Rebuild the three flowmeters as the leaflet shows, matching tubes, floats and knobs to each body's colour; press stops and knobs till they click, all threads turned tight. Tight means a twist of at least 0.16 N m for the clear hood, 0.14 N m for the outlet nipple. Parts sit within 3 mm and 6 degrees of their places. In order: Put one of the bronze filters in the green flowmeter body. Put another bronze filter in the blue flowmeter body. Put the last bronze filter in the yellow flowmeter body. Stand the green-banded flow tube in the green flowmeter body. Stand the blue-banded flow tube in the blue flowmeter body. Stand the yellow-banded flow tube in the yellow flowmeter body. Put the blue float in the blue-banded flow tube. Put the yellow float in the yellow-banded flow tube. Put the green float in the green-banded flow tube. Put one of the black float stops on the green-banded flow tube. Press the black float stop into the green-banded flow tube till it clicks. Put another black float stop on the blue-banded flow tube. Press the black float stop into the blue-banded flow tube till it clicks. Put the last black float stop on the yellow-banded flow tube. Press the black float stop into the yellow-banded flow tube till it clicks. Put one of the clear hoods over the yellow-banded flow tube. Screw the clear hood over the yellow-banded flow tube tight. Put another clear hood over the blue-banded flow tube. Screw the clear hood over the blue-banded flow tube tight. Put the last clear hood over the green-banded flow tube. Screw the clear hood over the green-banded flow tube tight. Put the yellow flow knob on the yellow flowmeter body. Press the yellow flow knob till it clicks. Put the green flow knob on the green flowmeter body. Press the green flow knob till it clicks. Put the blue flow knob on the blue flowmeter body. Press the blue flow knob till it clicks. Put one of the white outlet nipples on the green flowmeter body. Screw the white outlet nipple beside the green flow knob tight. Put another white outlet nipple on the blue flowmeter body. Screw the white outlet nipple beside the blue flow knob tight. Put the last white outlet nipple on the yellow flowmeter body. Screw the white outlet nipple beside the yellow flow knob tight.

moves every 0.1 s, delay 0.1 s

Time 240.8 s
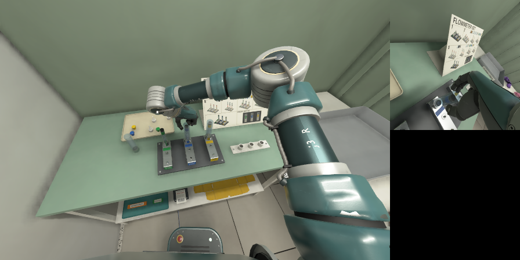C550 R487616353500600499575501566034t515522625i524571626m507572625r490540566l478539559e542538314

R499500498500475500500t499500500i500493500m500495500
R499500499500488500500i500497500m500495500
Ri500498499m500495500
Rt500502500i500496499m500499500
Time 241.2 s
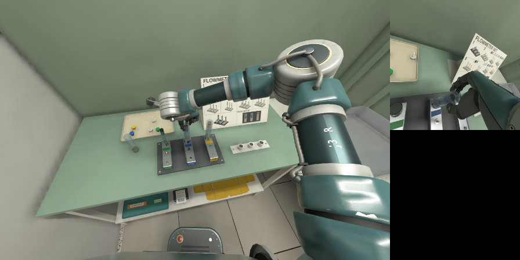C550 R487616353500600499542501591028t515523625i524566627m506566626r490540566l478539559e551535313

Rt501509498i499492498m500498498r500500499
R498500498500504500500t501515497i499490498m500495498r500500497l501501498
R499500499500522500500t501518496i498488497m499492497
R499500499500542500500r500500497l501501497
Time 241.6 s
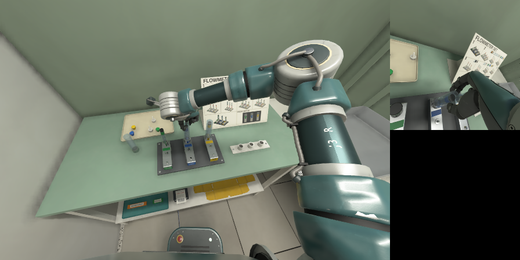C550 R487616352500600499546501589024t515525624i525564626m507565625r490540564l479539558e551535313

R498500499500554499500t502516496r500500497
R498500499500556499500t503516496m500493497r500500497l500500498
R498499499500556499500t504516496r500500497l500500498
R498499499500556500500e474537504
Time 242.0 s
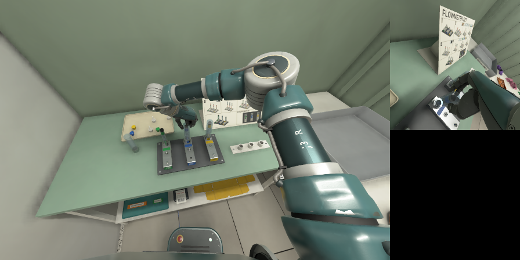C550 R487616352500600499594501534024t513525624i524564626m506565625r490540561l479540555e538541315

R498499499500556499500t505516496m500492497r500500497l500501498
R499500499500556499500e476520499
R499500499500557499500i498488496r500501498l500501498e477504497
R498499500501557500500e483502498
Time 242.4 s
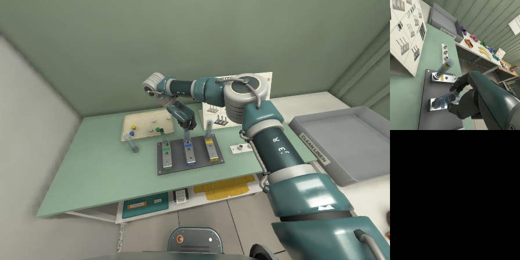C550 R487617352500600499590499457024t514526624i525564626m506565625r490540558l479541553e528552315

R498499500501556500500
R499499500501556500500r499501499l500501499
R499499501500557500500
R500499501500557500500
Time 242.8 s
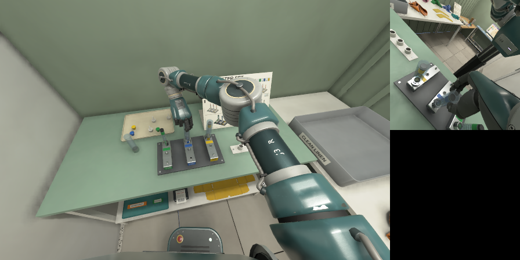C550 R487617352500600499533499405024t516526624i525565626m506565625r490541557l478542552e526555315

R500499500501557500500t502515496i497487496r500501499
R500499500501557500500
R500499500501557500500
R500499500501557501500
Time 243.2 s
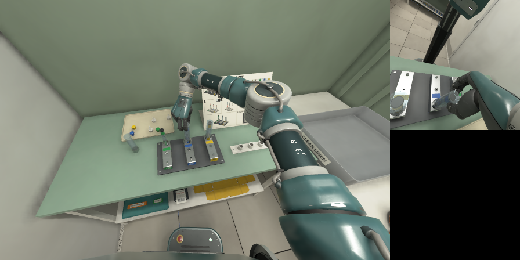C550 R487617352501600499455499411024t516526624i525565626m506564625r490542556l478542551e542557316

R500498499501557501500e562498487
R500498499501557501500t501512497i498490497m500494498
R499499499500556500500t501504499i499497499m500498499
R500499499500553500500t501500500i500501500m500501500
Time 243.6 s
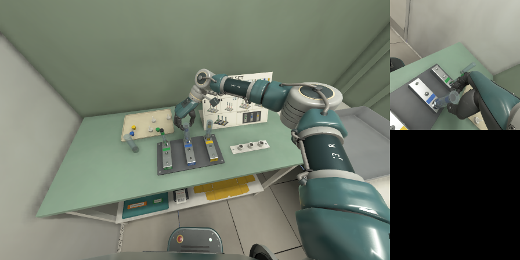C550 R487617352501600499405500470024t515525624i524564626m506564625r490542556l478542551e566555311

R500498499501535501500t501499500i500502500m500501500
R500498499501515501500t501499500i500502500m500502500
Rt501498500i500502500m500502500
R499500499t501495500i500506500m500505500r500499501l500499501
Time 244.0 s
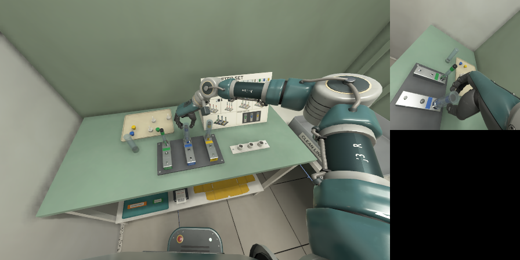C550 R487616352500600499401500510029t515523625i524567626m506567626r490542556l478542551e575548307

Rt500494500i500509499m500507500r500497503l500500503
R499500499501492500500t500497500i499506499r500499506l500499504
R499499500501474500500r500499505l501498506
R499500500500457500500
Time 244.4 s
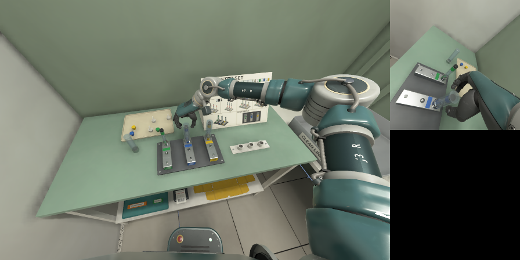C550 R487617352500600499400500502041t516518624i524575625m506574626r490540560l478541555e575549307

R498500499500448500500r500500502l500500502
R498500499500445501500t499501500r500500502l500500502
R498499498500445501500r500500502
R499499498500445500500r500500502
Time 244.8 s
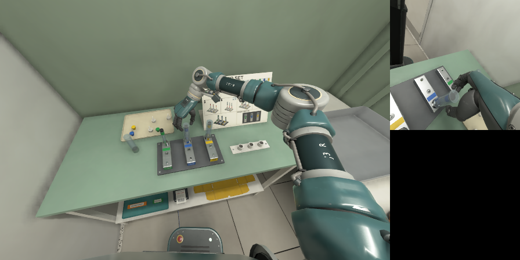C550 R487617352499600500424499435041t515519624i523575625m506574626r490540564l478540559e561557313

R499499499500445499500r500500502l501499501
R499499499500445499500
R499499499500446499500
R500499499501446499500
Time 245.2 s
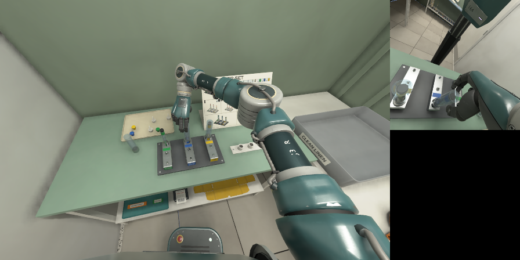C550 R487617352499600499491499400040t515519624i523575625m506574626r490540566l479539560e538558316

R500499498501445499500
R500499498501445499500e476481496
R500499499501445499500
R501499499501446499500e501491500
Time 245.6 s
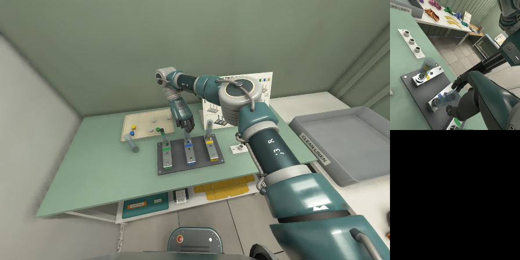C550 R487616352499600499563500422040t515519624i523575625m506574626r490540566l479539560e525554315

R500500499500446500500e513503502
R500500499500446500500e520507503
R500499499501446500500e522488501
R500499499501446500500e521472499
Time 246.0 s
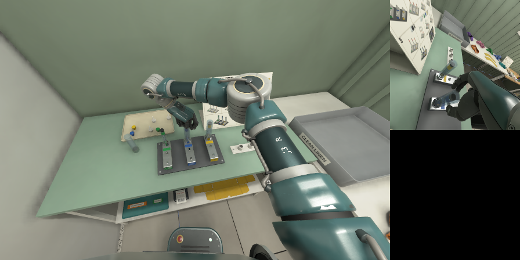C550 R487617352500600499599500489040t515519624i523575625m506574626r490540566l479539560e530552316

R500499499500446500500
R500500498500446500500t500504500i500496500m500496500
R500500498500446501500t500505500i500495500m500495500
R500499499500450501500t500505500i500495500m500495500
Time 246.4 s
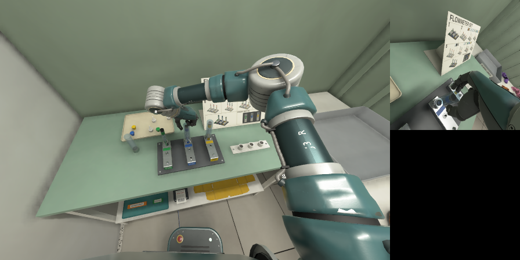C550 R487617353500600500579500562036t515521625i523573625m506572626r490540566l479539560e540542315

R500500499500463500500t500505500i500495500m500494500
R500501498500478500500t500499500i500495500m500495500
R499500499500490500500t500499500i500495500m500494500
Rt500501500i500499500m500499500
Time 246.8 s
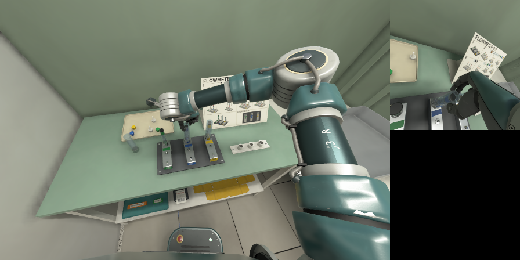C550 R487617352500600499542501591028t515524625i524567626m506566626r490540566l479539560e552538313

Rt500508498i500497499m500497498r500500499l500500499
Rt501515497i499495498m500495497r500500497l500500497
Rt501517496i499492498m500492497l501500497
Rr500500497
